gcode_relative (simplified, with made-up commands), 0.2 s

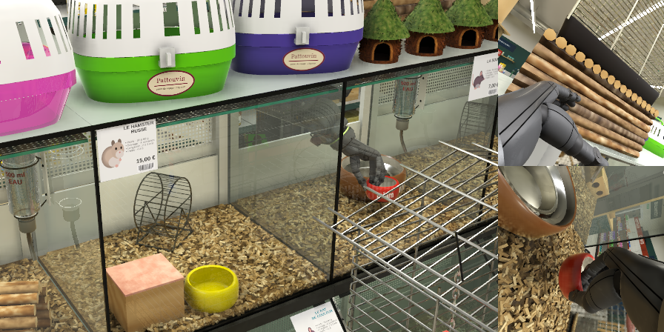R 654 -304 92, 47 -11 -88, 26 97 2, 0, tips 14 31 104, 17 43 105, 3 44 104, -10 48 102, -23 41 92. L 301 -63 483, 29 -95 -6, -88 -24 -42, 81, tips 13 10 103, 18 -89 104, 3 -90 105, -11 -90 102, -24 -88 86. Camera 1754 -1384 797, -76 51 -40, 55 83 1

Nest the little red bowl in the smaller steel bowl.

T1 G91 G1 X-32.5 Y28.4 Z13.5 A-0.6 B-2.1 C7.7 S0.0
T1 M100 (thumb) 1.0 3.1 -3.0
T1 M100 (index) 0.0 -2.0 -2.0
T1 M100 (ring) 0.0 -1.1 -1.0
